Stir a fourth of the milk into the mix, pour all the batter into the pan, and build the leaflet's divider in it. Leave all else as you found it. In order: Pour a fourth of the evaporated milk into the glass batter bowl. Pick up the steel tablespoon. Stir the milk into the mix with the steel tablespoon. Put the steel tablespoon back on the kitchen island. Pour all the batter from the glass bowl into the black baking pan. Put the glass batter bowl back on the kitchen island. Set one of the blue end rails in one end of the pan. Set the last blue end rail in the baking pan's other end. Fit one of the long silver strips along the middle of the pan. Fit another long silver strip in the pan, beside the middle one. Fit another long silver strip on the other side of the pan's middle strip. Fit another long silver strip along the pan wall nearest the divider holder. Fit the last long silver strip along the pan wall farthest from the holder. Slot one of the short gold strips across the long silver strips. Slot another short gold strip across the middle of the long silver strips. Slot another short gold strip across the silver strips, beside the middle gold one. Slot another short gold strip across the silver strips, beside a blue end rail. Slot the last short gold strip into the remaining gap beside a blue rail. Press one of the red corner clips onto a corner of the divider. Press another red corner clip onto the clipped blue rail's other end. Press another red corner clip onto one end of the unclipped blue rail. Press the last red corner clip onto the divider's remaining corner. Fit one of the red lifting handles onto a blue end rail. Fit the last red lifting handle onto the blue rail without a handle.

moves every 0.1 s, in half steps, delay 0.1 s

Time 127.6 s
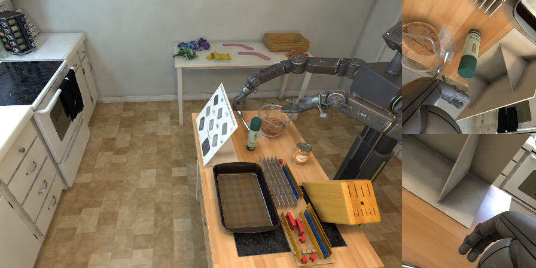C540 R570727591512597479401510491023t513522605i520557605m505557605r492534555l482533550e658660618 L595645479402501520488418445081t513511603i520411604m505410605r491466555l482467551e696636419

hold
hold
hold
hold
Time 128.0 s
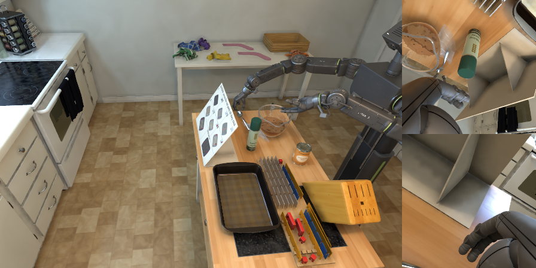C540 R570727591512597479401510491023t513522605i520557605m505557605r492534555l482533550e658660618 L595645479402501520488418445081t513511603i520411604m505410605r491466555l482467551e696636419

hold
hold
hold
hold
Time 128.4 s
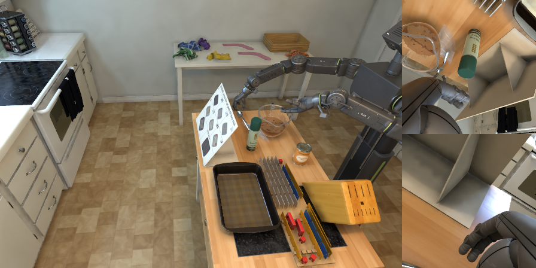C540 R570727591512597479401510491023t513522605i520557605m505557605r492534555l482533550e658660618 L595645479402501520488418445081t513511603i520411604m505410605r491466555l482467551e696636419

hold
hold
hold
hold
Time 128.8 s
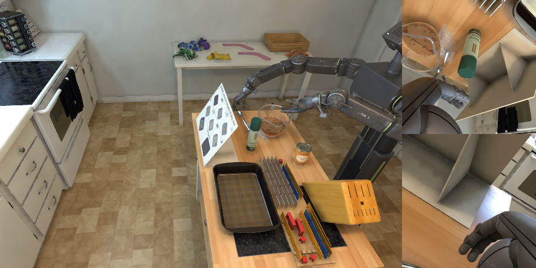C540 R570727591512597479401510491023t513522605i520557605m505557605r492534555l482533550e658660618 L595645479402501520488418445081t513511603i520411604m505410605r491466555l482467551e696636419

hold
hold
hold
hold
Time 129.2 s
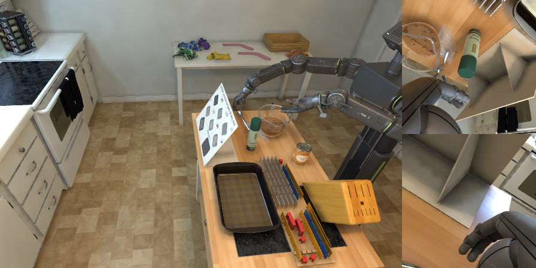C540 R570727591512597479401510491023t513522605i520557605m505557605r492534555l482533550e658660618 L595645479402501520488418445081t513511603i520411604m505410605r491466555l482467551e696636419

hold
hold
hold
hold
